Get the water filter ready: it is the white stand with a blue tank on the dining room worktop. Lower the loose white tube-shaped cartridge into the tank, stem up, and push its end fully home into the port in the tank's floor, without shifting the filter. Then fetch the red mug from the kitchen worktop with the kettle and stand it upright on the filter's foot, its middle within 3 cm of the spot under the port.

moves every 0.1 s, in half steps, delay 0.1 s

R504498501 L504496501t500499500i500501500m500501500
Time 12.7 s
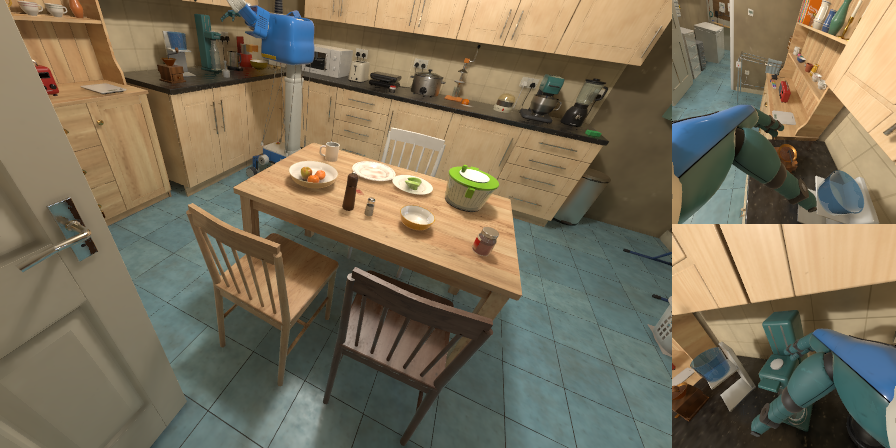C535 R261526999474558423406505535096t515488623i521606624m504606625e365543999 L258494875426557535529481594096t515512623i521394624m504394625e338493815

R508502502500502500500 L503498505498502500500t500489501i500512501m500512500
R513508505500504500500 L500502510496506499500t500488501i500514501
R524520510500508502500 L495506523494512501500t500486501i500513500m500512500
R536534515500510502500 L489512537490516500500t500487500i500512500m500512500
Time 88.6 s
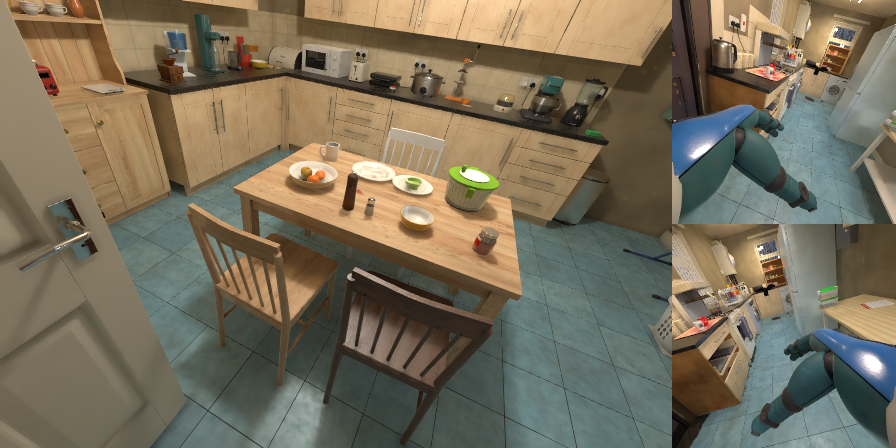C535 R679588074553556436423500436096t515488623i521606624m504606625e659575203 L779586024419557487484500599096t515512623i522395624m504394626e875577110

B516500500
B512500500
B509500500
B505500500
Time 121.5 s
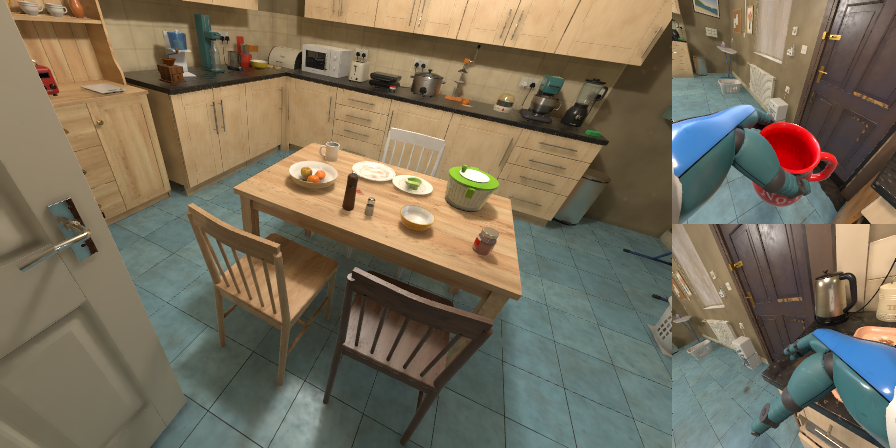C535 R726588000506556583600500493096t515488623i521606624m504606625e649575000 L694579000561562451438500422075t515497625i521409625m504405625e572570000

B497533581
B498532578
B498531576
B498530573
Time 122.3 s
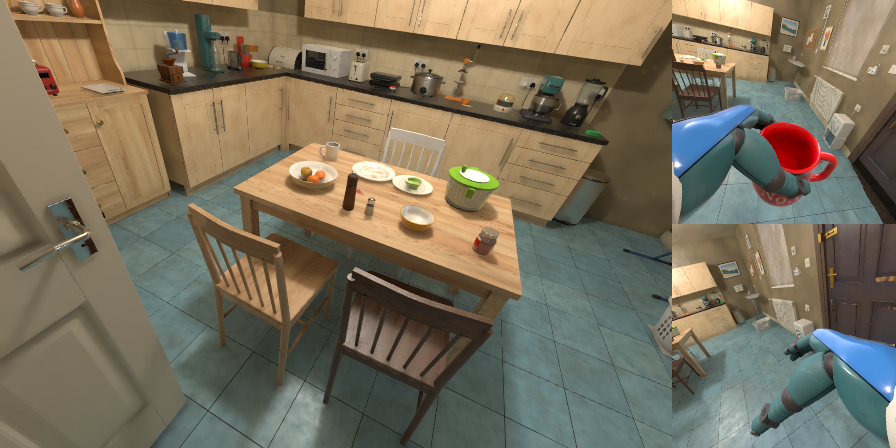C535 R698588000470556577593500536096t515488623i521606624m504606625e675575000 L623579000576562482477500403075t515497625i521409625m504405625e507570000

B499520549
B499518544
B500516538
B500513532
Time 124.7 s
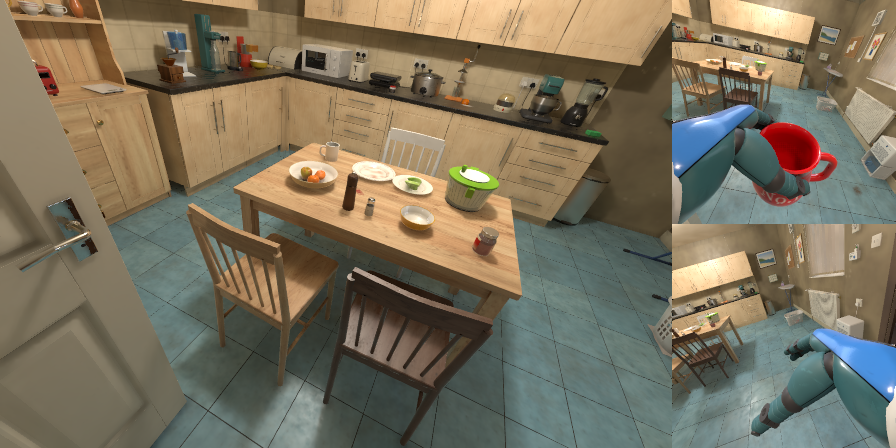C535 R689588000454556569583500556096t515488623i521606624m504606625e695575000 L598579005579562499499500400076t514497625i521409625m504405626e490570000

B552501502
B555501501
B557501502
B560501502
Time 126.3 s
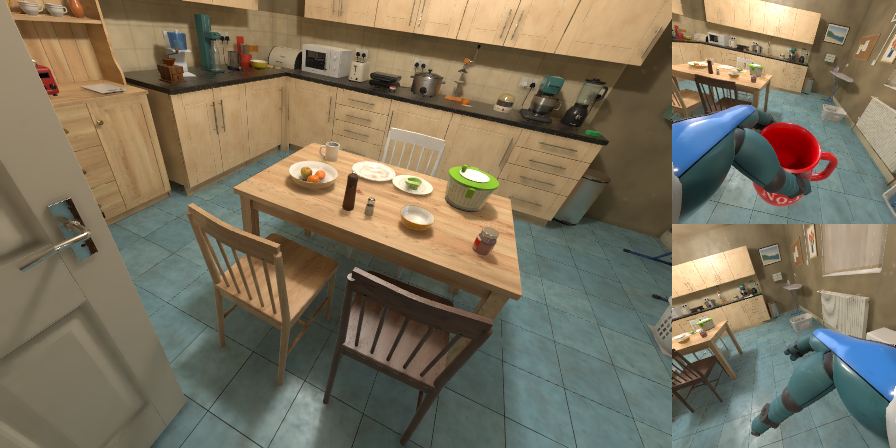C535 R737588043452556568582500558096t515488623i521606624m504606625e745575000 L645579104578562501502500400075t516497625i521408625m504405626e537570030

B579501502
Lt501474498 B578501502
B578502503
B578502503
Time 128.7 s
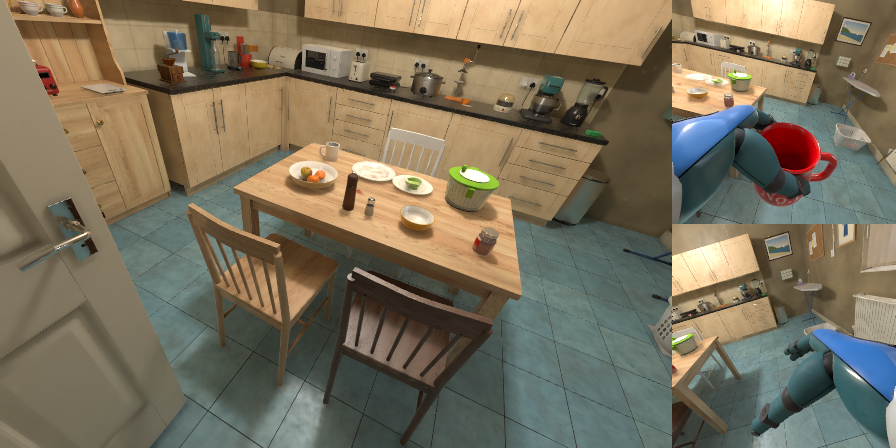C535 R810588211449556566579500561096t515488623i521606624m504606625e824575080 L715579268578562505506500400076t515497624i521409625m504405626e611570191

B545501501
B543501502
B540501502
B537500501
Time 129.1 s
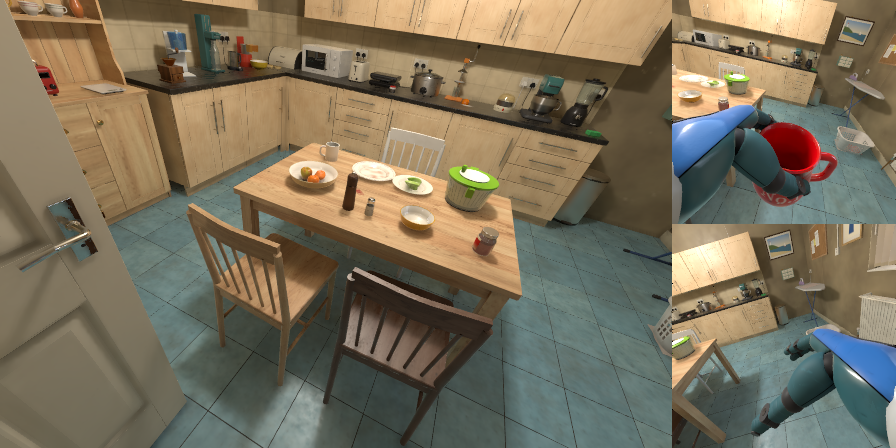C535 R817588229449556565579500561096t515488623i521606624m504606625e832575098 L722579286578562505507500400076t515497624i521409625m504405626e619570209

B534500501
B530500501
B528501501
B524501501
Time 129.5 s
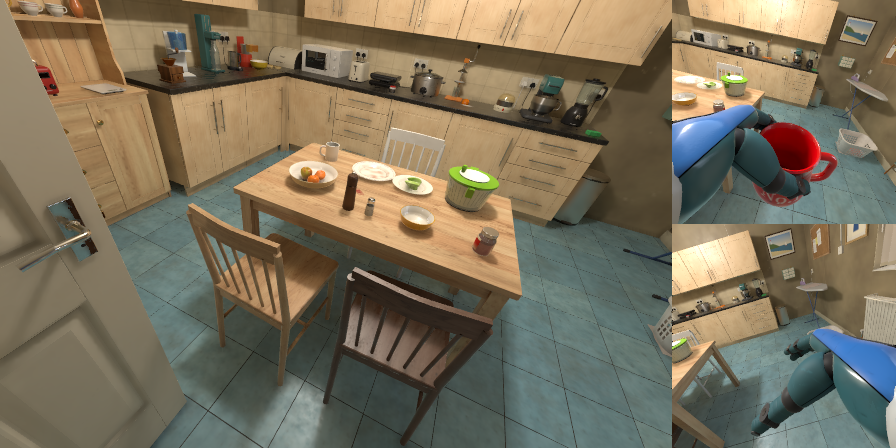C535 R823588242449556565579500562096t515488623i521606624m504606625e838575112 L727579299578562505507500400076t515497624i521409625m504405626e625570222

B520500500
B517500500
B514500501
B510500501
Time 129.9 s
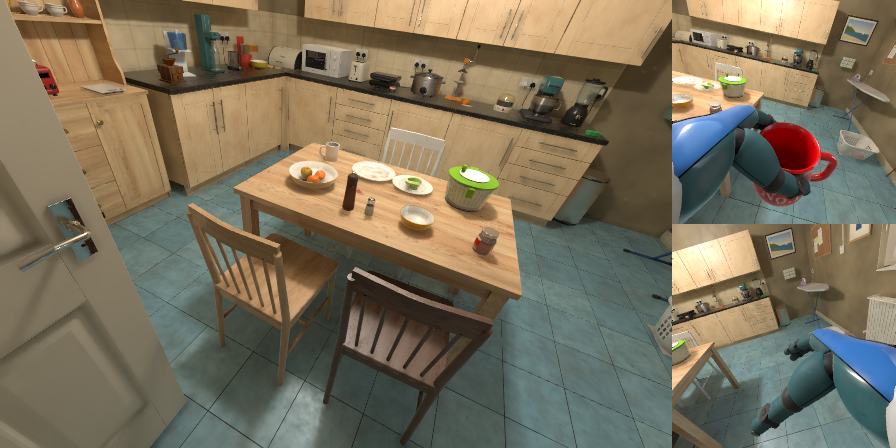C535 R826588250449556565579500562096t515488623i521606624m504606625e842575121 L730579306578562505507500400076t515497624i521409625m504405626e628570230

B507500500
hold
hold
hold
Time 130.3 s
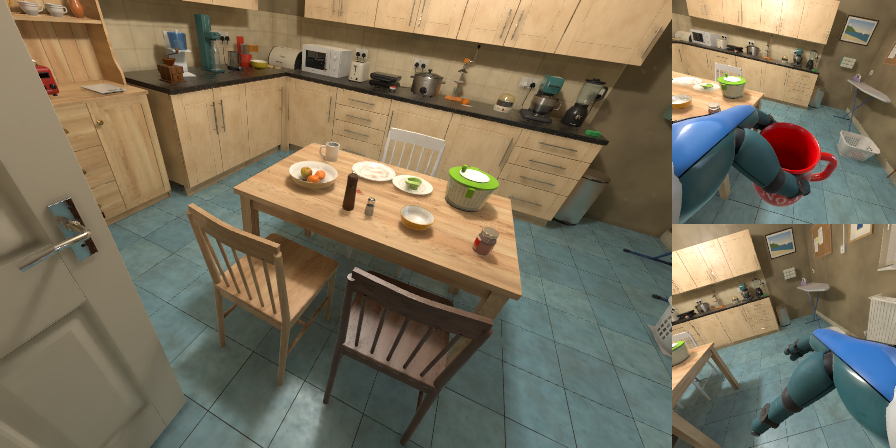C535 R827588253449556565579500562096t515488623i521606624m504606625e843575124 L731579309578562505507500400076t515497624i521409625m504405626e629570233

B500500500
B502500500
B506500500
B510500500
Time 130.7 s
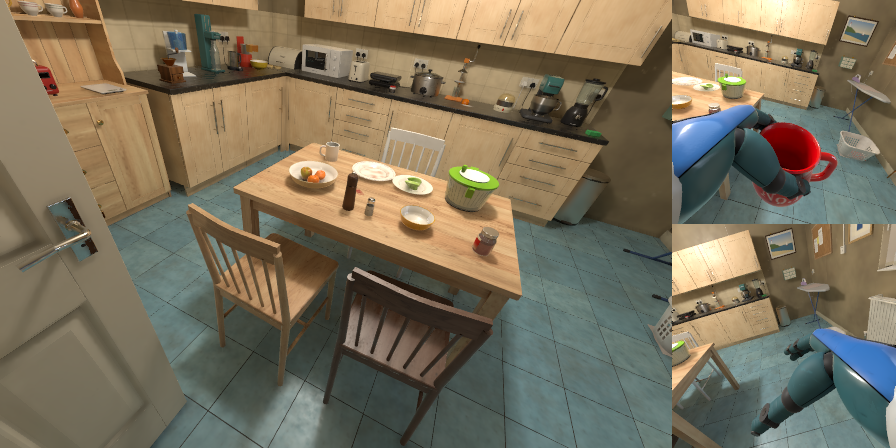C535 R827588252449556565579500562096t515488623i521606624m504606625e843575124 L731579309578562506507500400076t515497624i521409625m504405626e629570233

B513499500
B516499500
B521499500
B524500500
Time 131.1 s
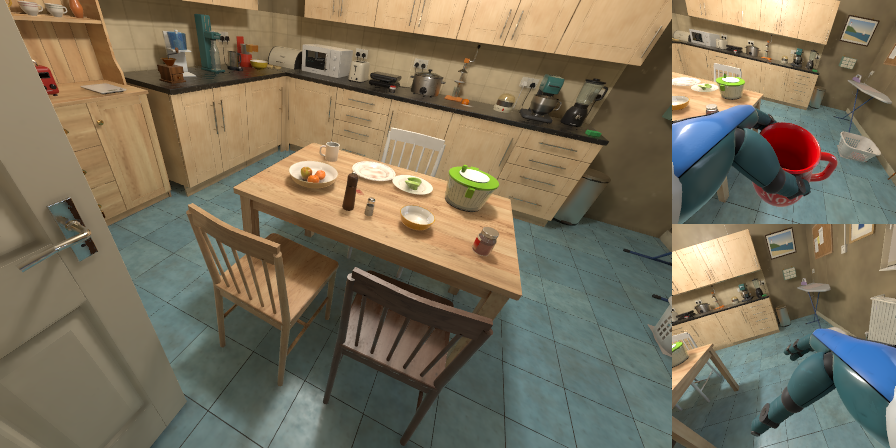C535 R829588258449556565579500562096t515488623i521606624m504606625e846575129 L734579314578562506507500400076t515497624i521409625m504405626e632570238

B528499500
B531499500
B534499500
B537499500
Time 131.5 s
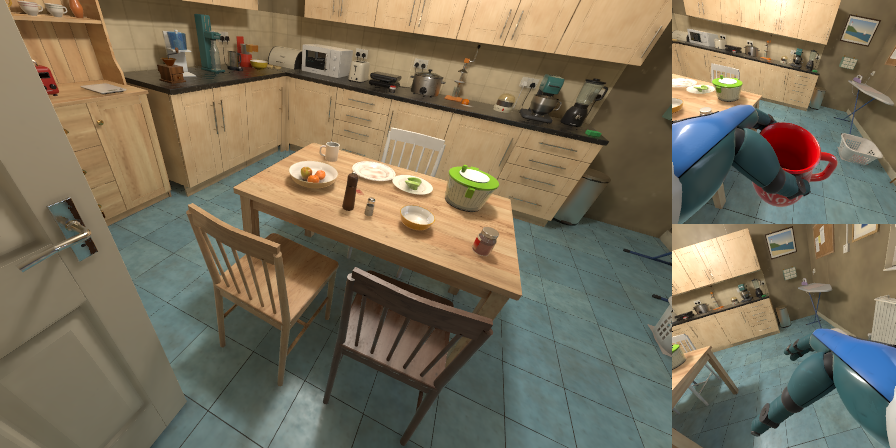C535 R835588269449556565579500562096t515488623i521606624m504606625e851575139 L739579325578562506507500400076t515497624i521409625m504405626e637570249

B541499500
B544499500
Lt503473499 B547499500
B550498499
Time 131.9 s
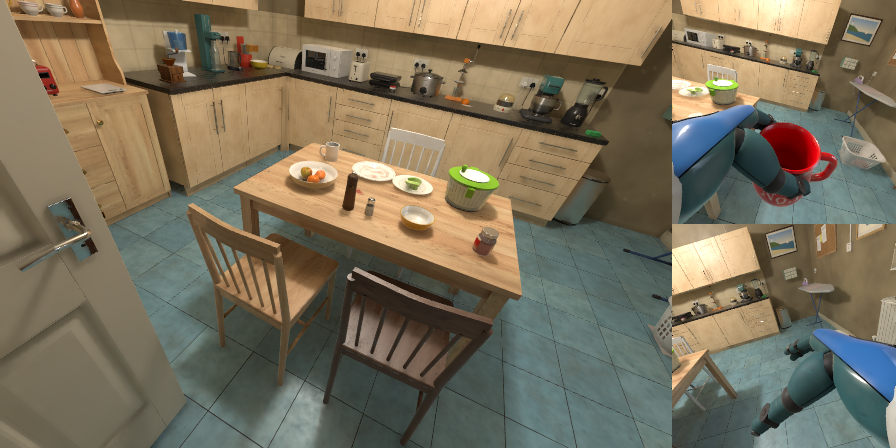C535 R842588285449556565579500562096t515488623i521606624m504606625e858575154 L747579341578562506507500400076t515497624i521409625m504405626e644570264

B553498499
B555498500
B558499500
B560498500
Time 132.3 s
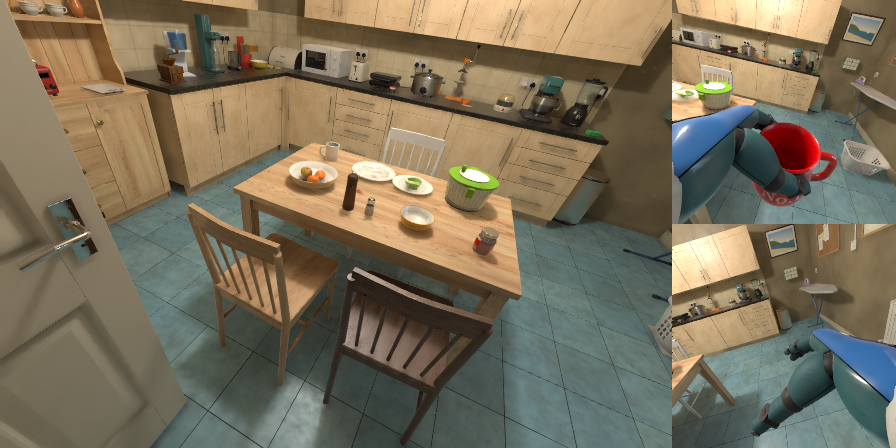C535 R852588305449556565579500562096t515488623i521606624m504606625e868575174 L757579362578562505507500400076t515497625i521409625m504405626e654570284

B563498500
B564498500
B566498500
B568498500
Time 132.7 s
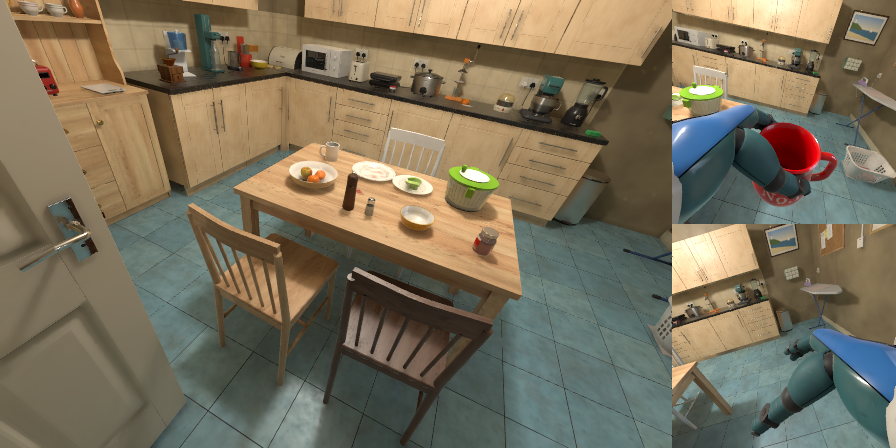C535 R864588330449556565579500562096t515488623i521606624m504606625e879575198 L769579386578562505507500400076t515497625i521409625m504405626e665570308

B570498500
B573498499
B574498499
B575498500
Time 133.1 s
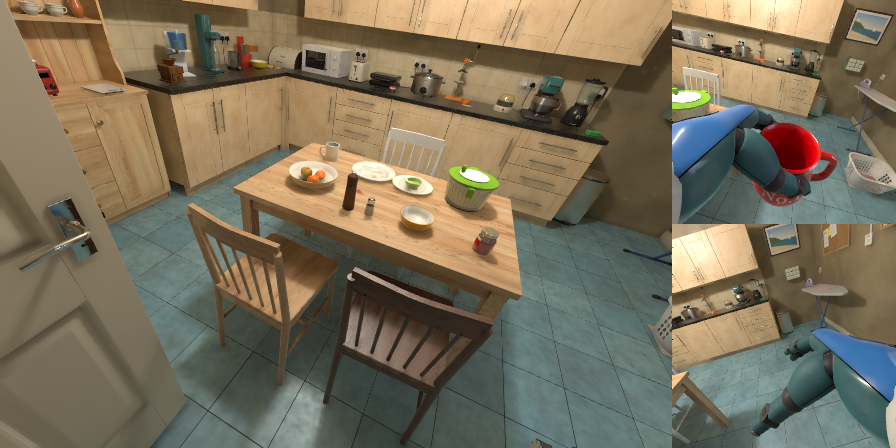C535 R877588356449556565579500562096t515488623i521606624m504606625e892575224 L782579413578562505507500400076t515497625i521409625m504405626e678570335

B576498500
B577498500
B577498500
B577497500
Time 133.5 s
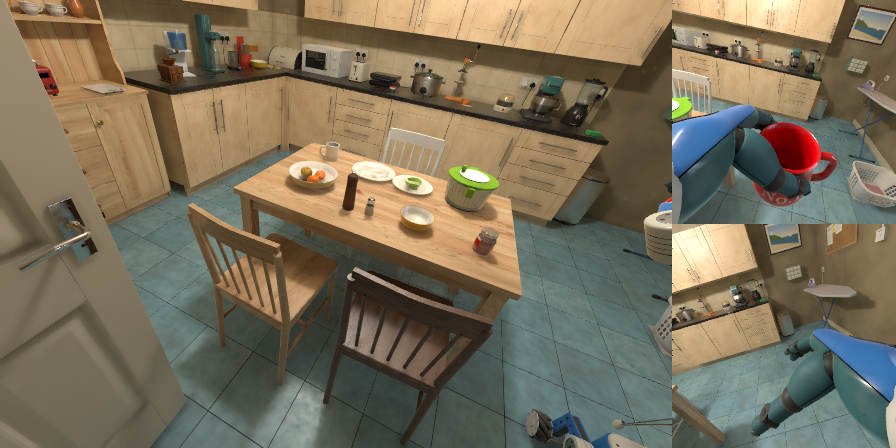C535 R891588386449556565579500562096t515488623i521606624m504606625e906575254 L796579442578562505507500400076t515497625i521409625m504405626e692570364

B578497500
B578498500
B578498499
B579497499
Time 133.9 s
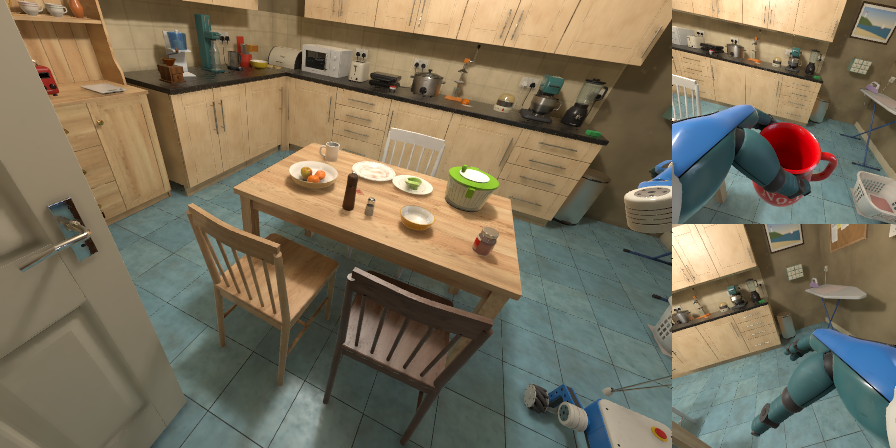C535 R906588415449556565579500562096t515488623i521606624m504606625e920575283 L811579472578562505507500400076t515497625i521409625m504405626e707570393

B577497500
B577498500
B577498500
B576498500
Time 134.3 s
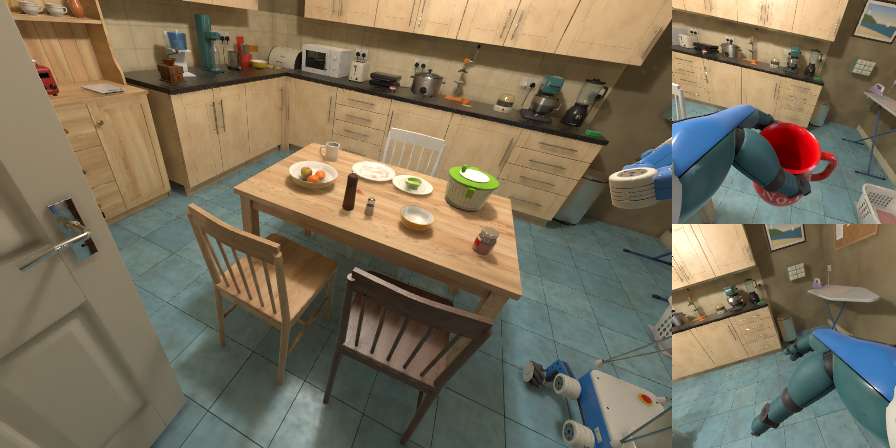C535 R921588445449556565579500561096t515488623i521606624m504606625e935575313 L826579502578562505507500400076t515497625i521409625m504405626e721570423

B575498500
B573498500
B572498500
B571498499
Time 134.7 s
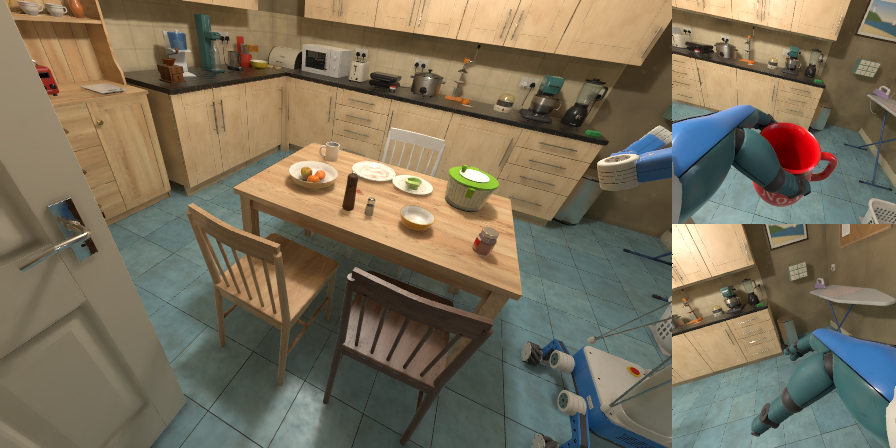C535 R934588474449556565579500561096t515488623i521606624m504606625e949575342 L839579531578562505507500400076t515497625i521409625m504405626e735570452

B569498499
B569498500
B566498500
B563498500
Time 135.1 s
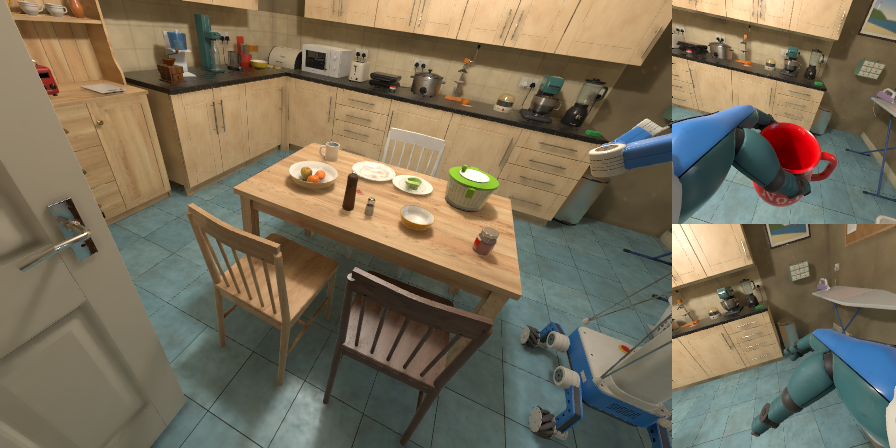C535 R947588500449556565579500561096t515488623i521606624m504606625e962575368 L852579557578562505507500400076t515497625i521409625m504405626e749570479

B562498500
B559498500
B556498500
B554498500
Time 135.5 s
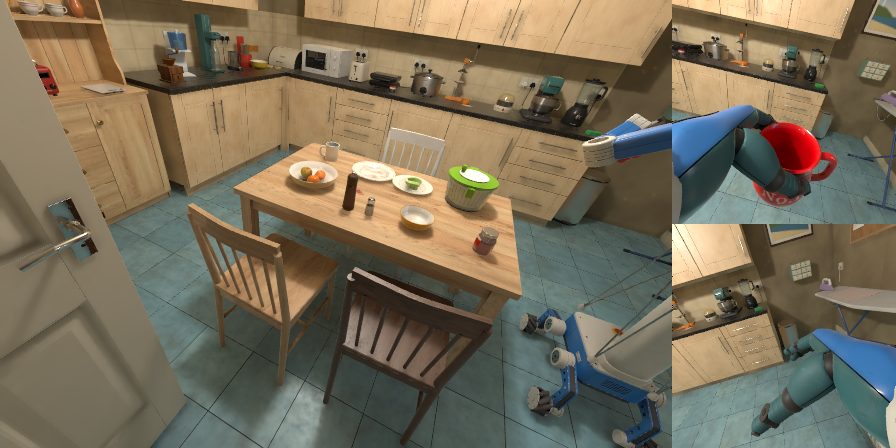C535 R959588523449556565579500561096t515488623i521606624m504606625e973575392 L864579580578562505507500400076t515497625i521409625m504405626e760570503

B551499500
B549499500
Lt502474499 B545499500
B542498499
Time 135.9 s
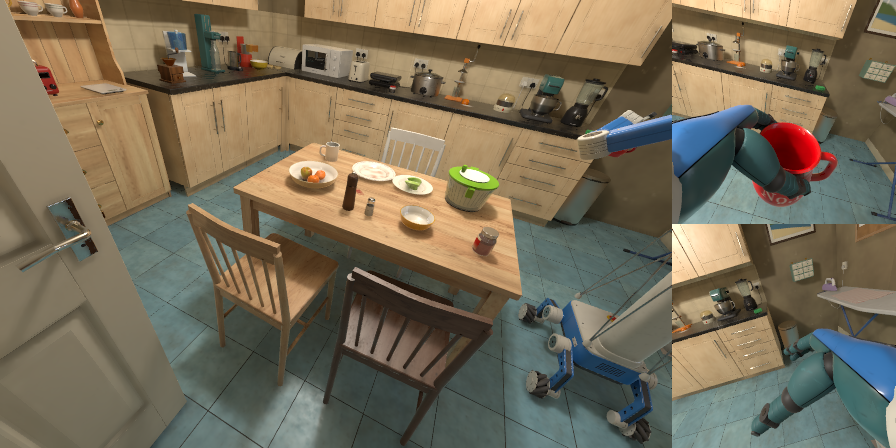C535 R968588543449556565579500561096t515488623i521606624m504606625e983575412 L873579600578562505507500400076t515497625i521409625m504405626e770570523

B539499499
B536499500
B532499500
B529499500
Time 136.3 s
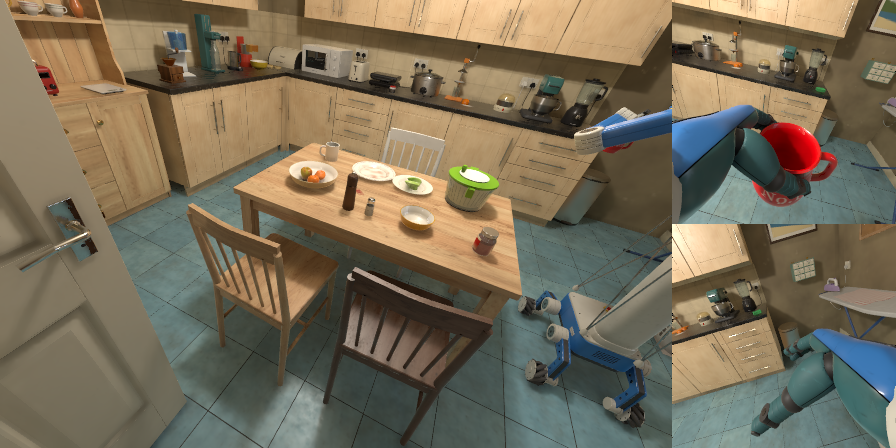C535 R976588557449556565579500561096t515488623i521606624m504606625e990575427 L881579614578562505506500400076t515497625i521409625m504405626e777570538

B526499500
B522499500
B518500500
B515500500
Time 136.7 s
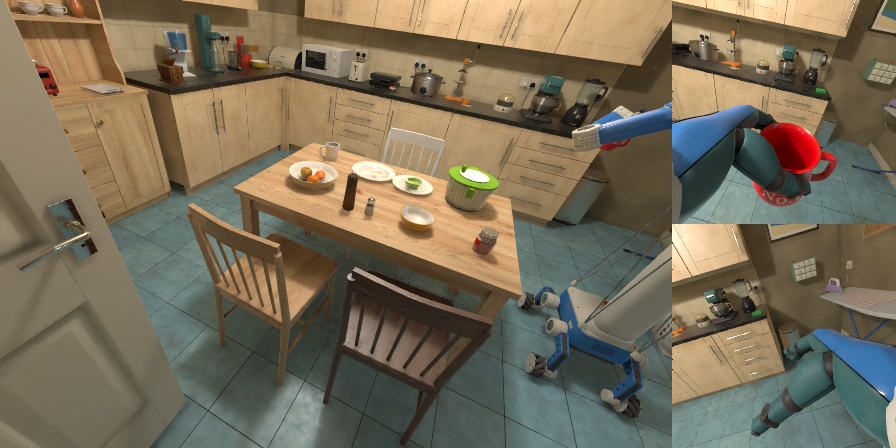C535 R980588567449556565579500561096t515488623i521606624m504606625e995575437 L885579624578562505506500400076t515497625i521409625m504405626e782570548

B511500500
B507500500
B504500500
B502499501
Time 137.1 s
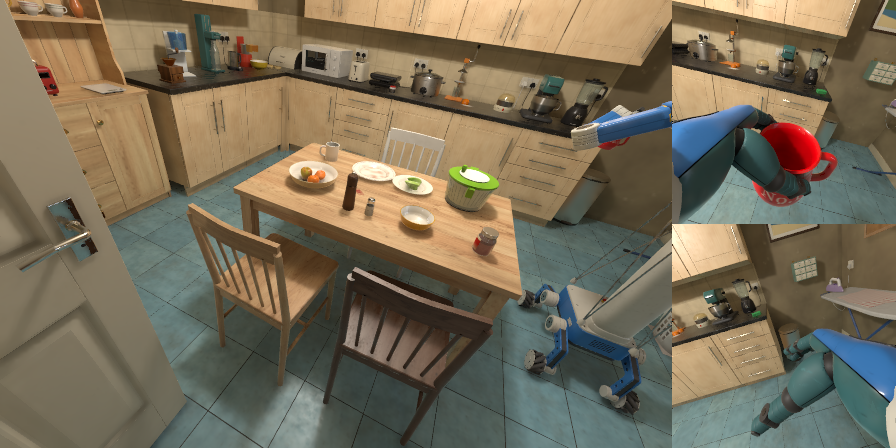C535 R982588570449556565579500561096t515488623i521606624m504606625e997575441 L887579627578562505506500400076t515497625i521409625m504405626e784570552

B503499503
B507498505
B512497508
B516496511
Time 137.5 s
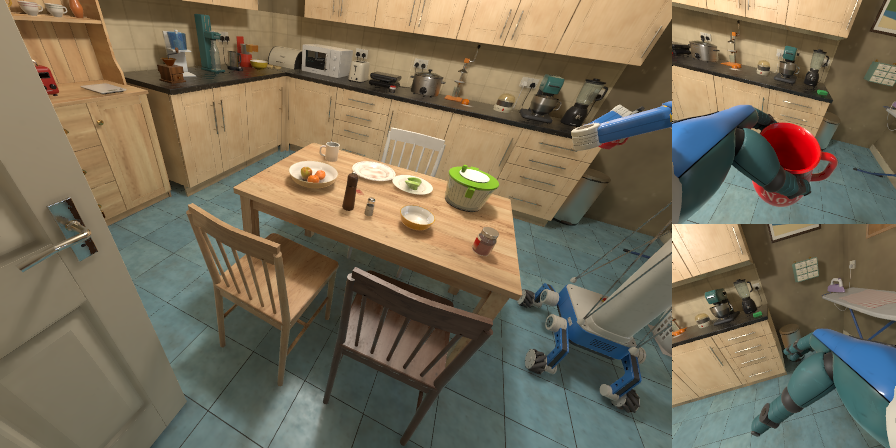C535 R982587572449556565578500562096t515488623i521606624m504606625e999575444 L886579628578562506507500400076t515498625i521409625m504405626e785570553

B519496514
B523495517
B527494520
B531493522
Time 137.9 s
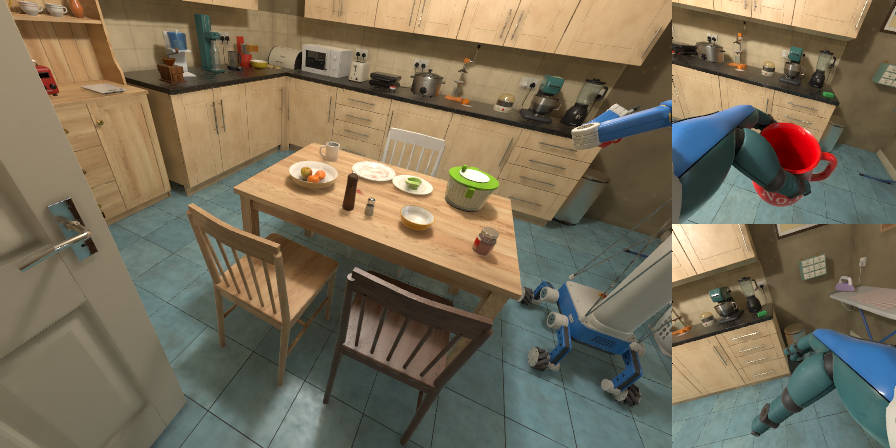C535 R984588584446556563576500565096t515488623i521606624m504606625e999575455 L886579636578562509512500401076t515497625i521409625m504405626e787570556

B535493525
B538492527
B541491530
B545490532
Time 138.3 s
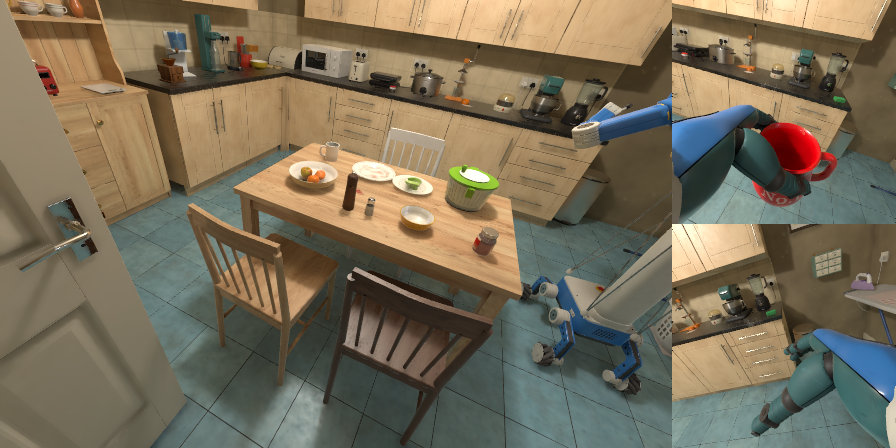C535 R985588604441556558570500571096t515488623i521606624m504606625e999575475 L883579648577562515519500402076t515497625i521409625m504405626e791570560

B548490534
B551490537
B554489539
Lt501474498 B556489540
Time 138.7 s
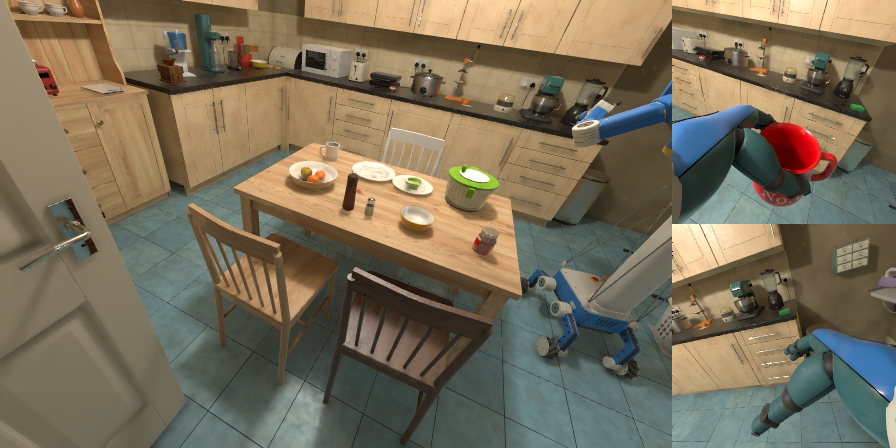C535 R984588630435556552563500578096t515488623i521606624m504606625e999575505 L878579664575562523530500404076t515497625i521409625m504405626e795570567

B560488542
B562488544
B564487546
B565487547
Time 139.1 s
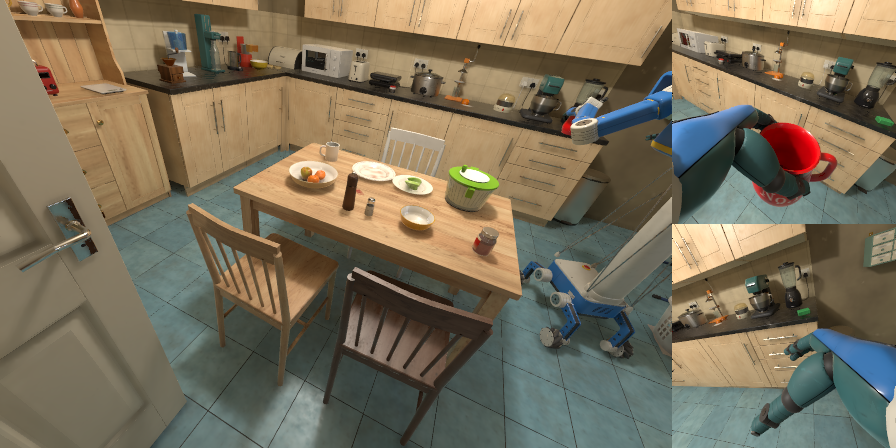C535 R979588663429556543552500585096t515488623i521606624m504606625e999575544 L870579683571562532541500409076t514497624i521409625m504405626e800570576

B569487549
B570487550
B571487551
B572486552
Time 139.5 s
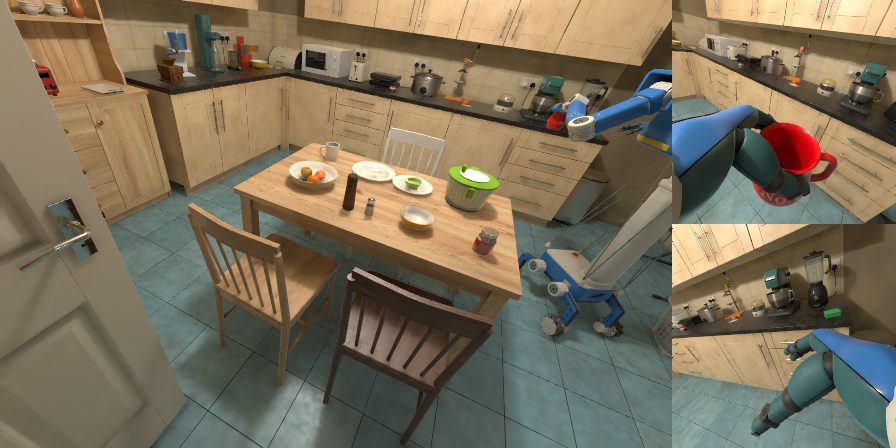C535 R968588699424556533539500592096t515488623i521606624m504606625e999575589 L858579703566562542554500416076t514497624i521409625m504405626e803570587

B574486553
B575486554
B576486554
B577485554
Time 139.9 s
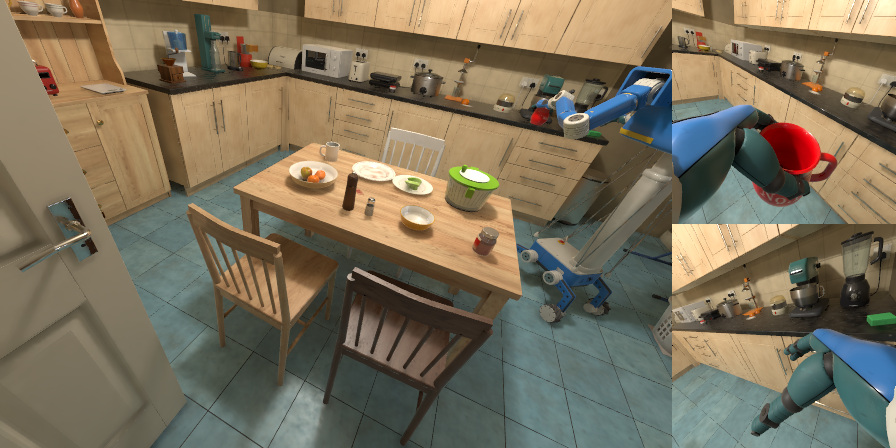C535 R951588736420556520524500597096t515488623i521606624m504606625e999575638 L841579722558562552567500425076t514497624i521409625m504405626e806570599

B577485555
B576486555
B576486555
Lt503474499i499516501 B577486555
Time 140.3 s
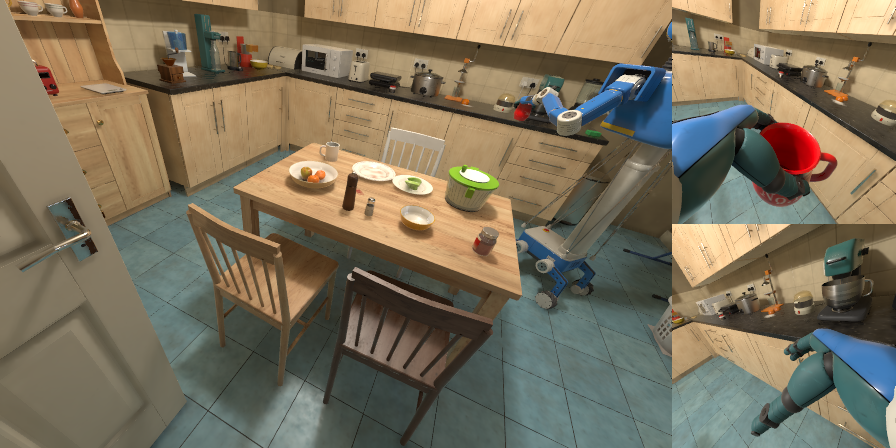C535 R927588771417556507508500600096t515488623i521606624m504606625e999575689 L821579740549562561578500437076t514497624i521409625m504405626e806570612

B577486555
B575486553
B574485553
B573486552
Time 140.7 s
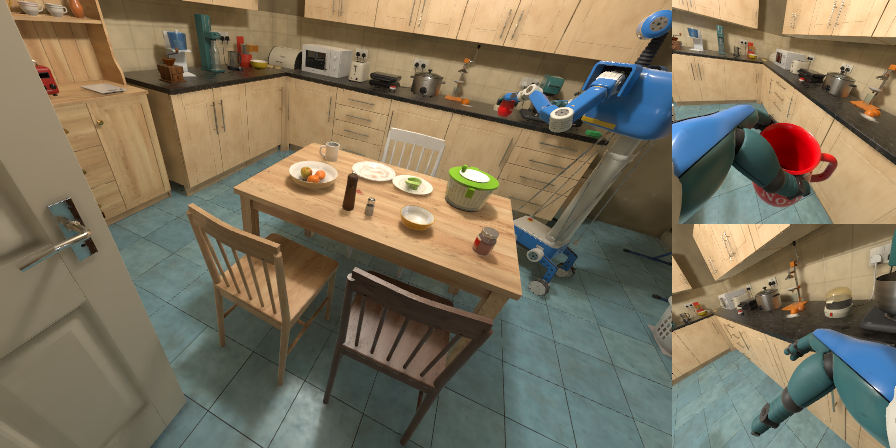C535 R898588802417556493492500600096t515488623i521606624m504606625e999575738 L798579753539562568587500451076t515498625i521409626m504406626e804570625

B572487552
B570487550
B568487549
B567487548
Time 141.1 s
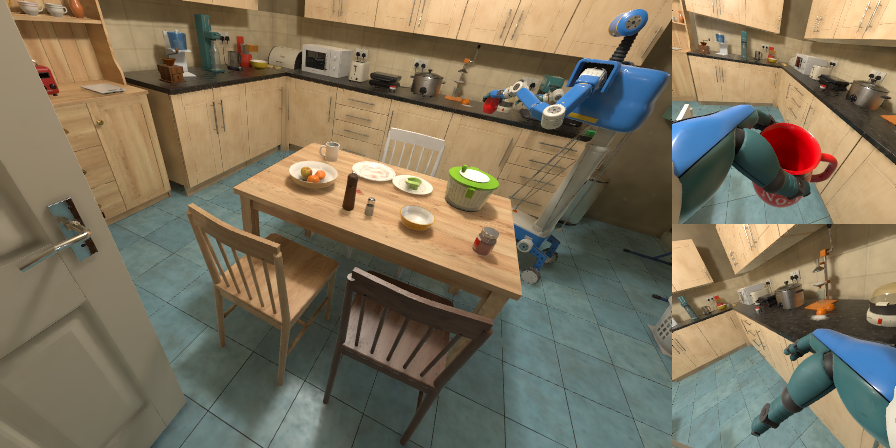C535 R867588825419556481477500597096t515488623i521606624m504606625e993575781 L775579763528562573593500464076t515498625i521409626m504406626e801570637

B565487547
B563487545
B560488543
B558489542
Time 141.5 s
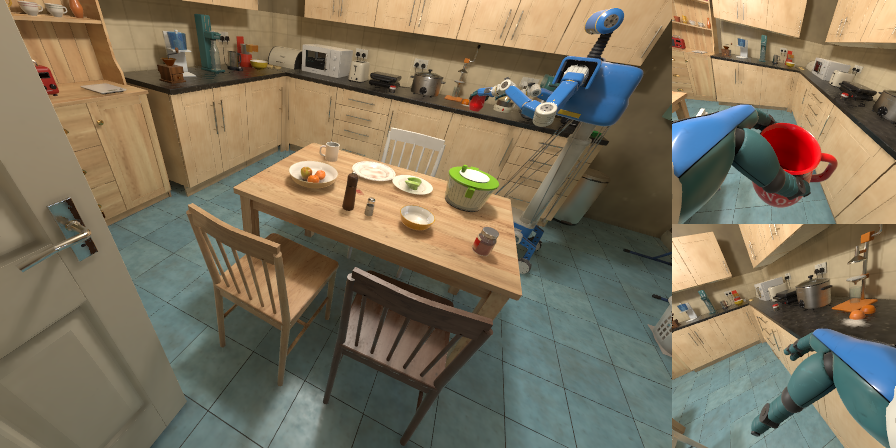C535 R836588842423556470464500593096t515488623i521606624m504606625e967575816 L754579768518562576597500477076t515498625i521409626m504406626e796570647

Lt504473499i499515500m500508500 B556489540
B552489537
B550490535
B546491533
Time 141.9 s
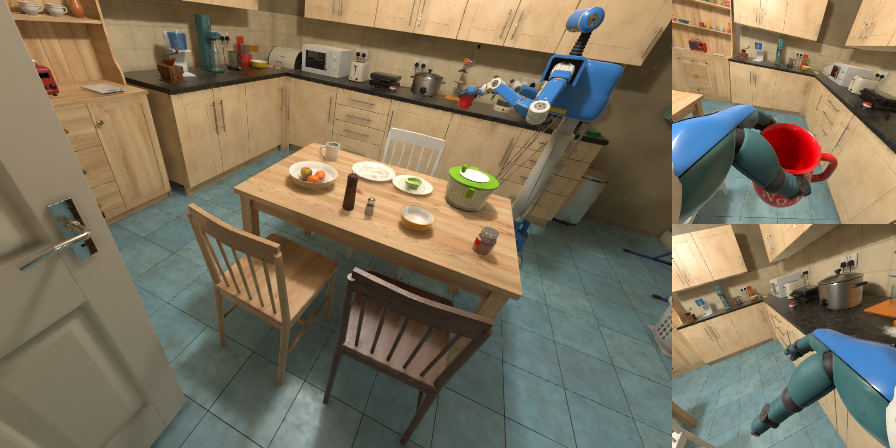C535 R807588853427556461454500589096t515488623i521606624m504606625e940575843 L735579770509562578599500489076t516498625i520409626m503406626e791570655

B542491531
B540491529
B536492526
B533493523
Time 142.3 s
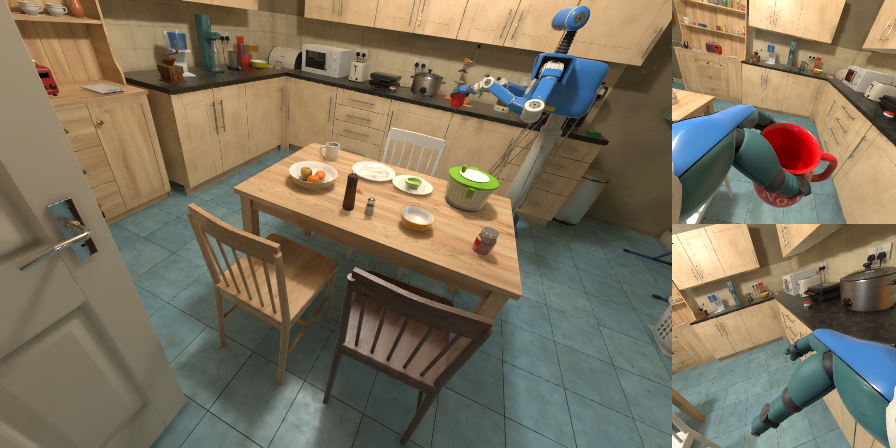C535 R785588860430556455446500584096t515488623i521606624m504606625e917575862 L720579770502562578600500498076t516498625i520409626m503406626e786570661

B528494520
B525495518
B521495516
B517496513
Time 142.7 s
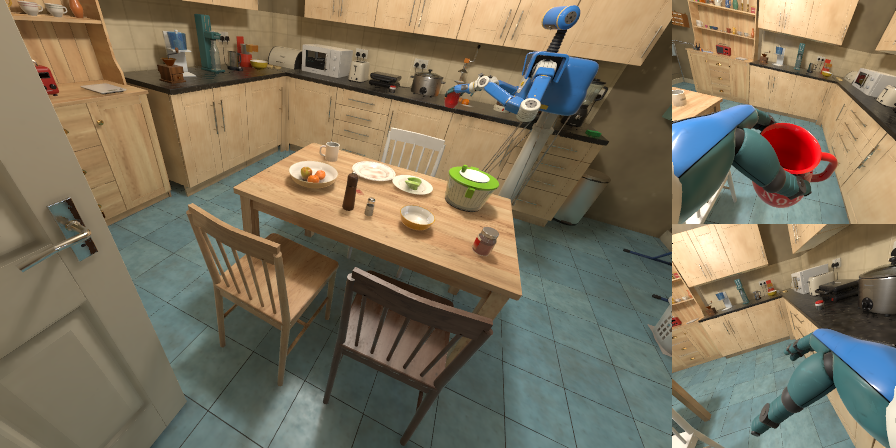C535 R770588863433556451441500581096t515488623i521606624m504606625e901575873 L710579769497562578600500504076t516498625i520409626m503406626e783570664

Lt502473498m501508500 B513497510
B510498507
B506498504
hold
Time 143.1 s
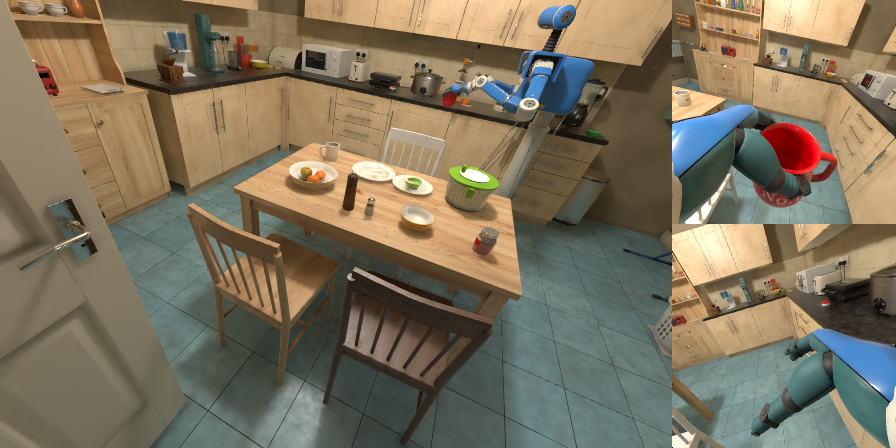C535 R763588864435556449439500579096t515488623i521606624m504606625e893575879 L706579769495562578600500506076t516498624i520409626m504406626e781570666

hold
hold
hold
hold
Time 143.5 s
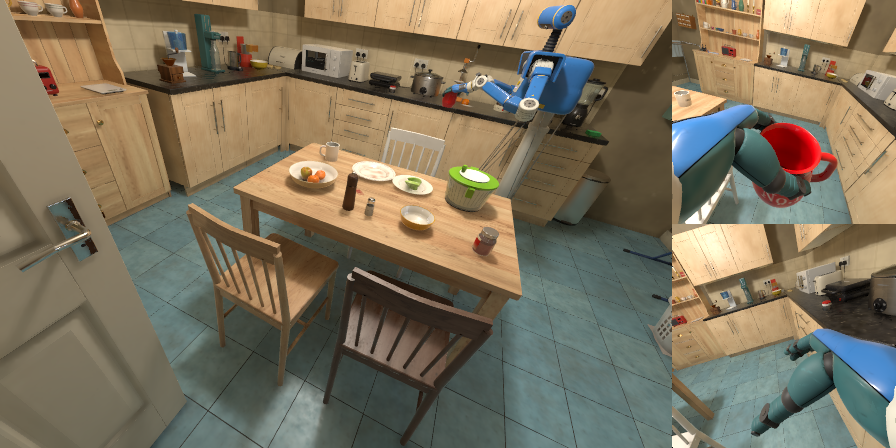C535 R763588864435556449439500579096t515488623i521606624m504606625e892575879 L706579769495562578600500506076t515498624i520409626m504406626e781570666

hold
hold
Lt501473499i500515500 B503500500
B507500500
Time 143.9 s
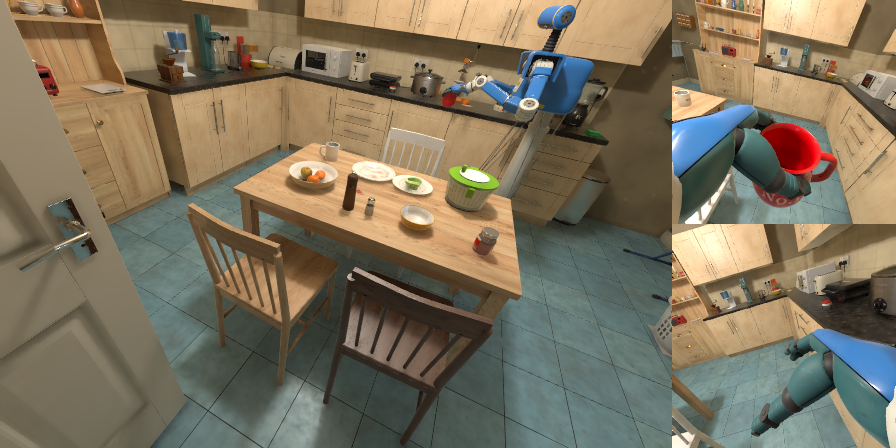C535 R763588864435556449439500579096t515488623i521606624m504606625e892575879 L706579769495562578600500506076t515498624i520409626m504406626e781570666

B512500500
B516500500
B521500500
B526500500
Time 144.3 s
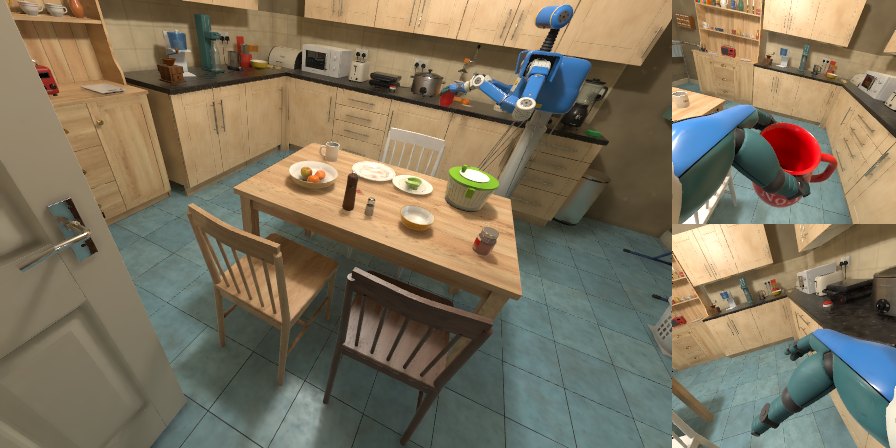C535 R758588866434556449439500579096t515488623i521606624m504606625e888575881 L701579771495562578600500506076t514498624i521410626m504406626e777570668

B530500500
B534500500
B538500500
B542500500
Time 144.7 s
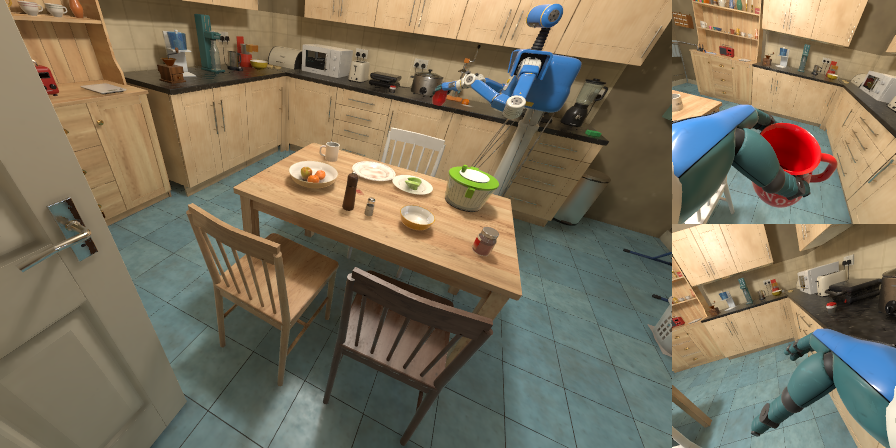C535 R746588871434556449439500579096t515488623i521606624m504606625e876575886 L689579776495562578600500506076t514498624i521410626m504406626e765570673

B545500500
B549500500
B553500500
B557500500
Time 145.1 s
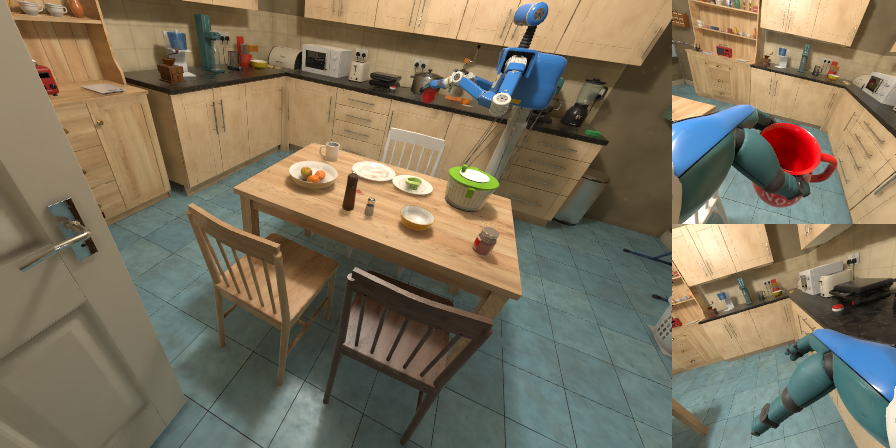C535 R728588880434556449439500579096t515488623i521606624m504606625e859575894 L671579785495562578600500506076t514498624i521410626m504406626e748570681

Lt504473499i499514500 B558500499
B561500499
B565500500
B568500500
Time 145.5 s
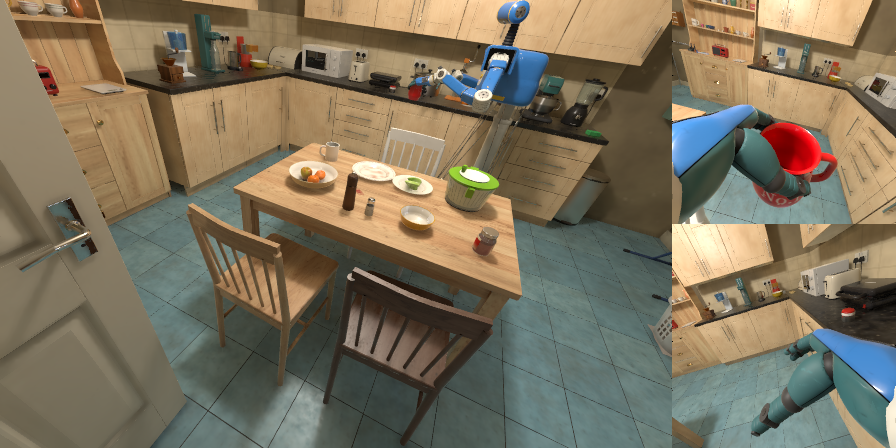C535 R705588890434556449439500579096t515488623i521606624m504606625e837575904 L648579795495562578600500506076t515498625i521409626m504406626e725570692

B569500500
B571500500
B574500500
B575500500
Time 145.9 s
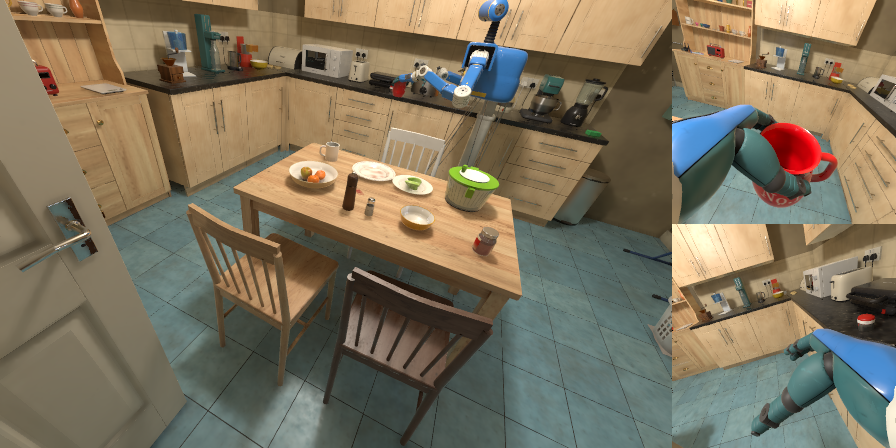C535 R678588903434556449439500579096t515488623i521606624m504606625e810575917 L621579808495562578600500506076t515498625i521409626m504406626e699570704

B576500500
B576500499
B577499499
B578499500
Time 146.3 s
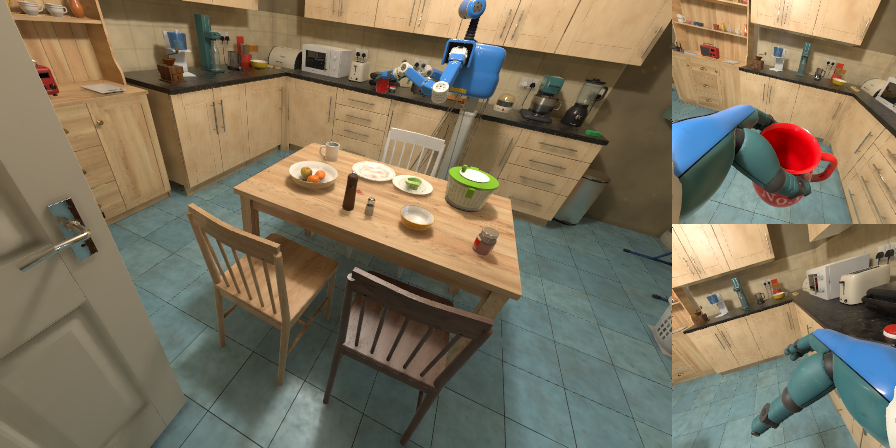C535 R648588916434556449439500579096t515488623i521606624m504606625e781575930 L591579821495562578600500506076t515498625i521409626m504406626e669570717

B577500500
B578501500
B576500500
B577500500
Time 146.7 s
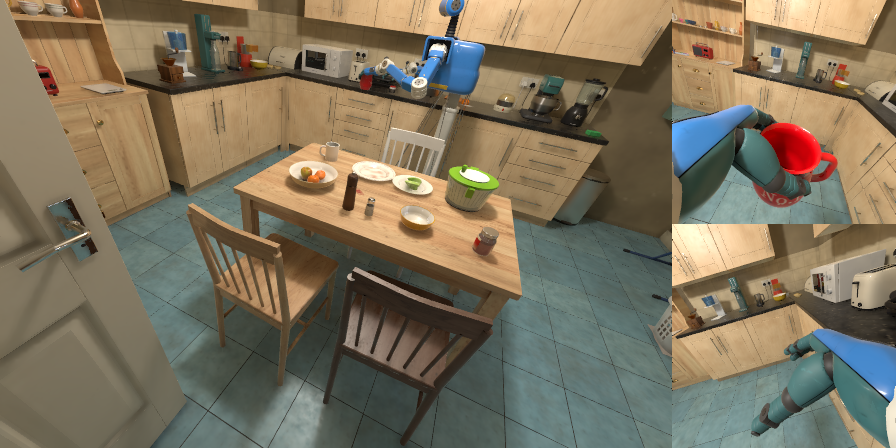C535 R619588930434556449439500579096t515488623i521606624m504606625e751575943 L561579835495562578600500506076t515498625i521409626m504406626e639570731

B575500500
B574500500
B572500500
B571500499
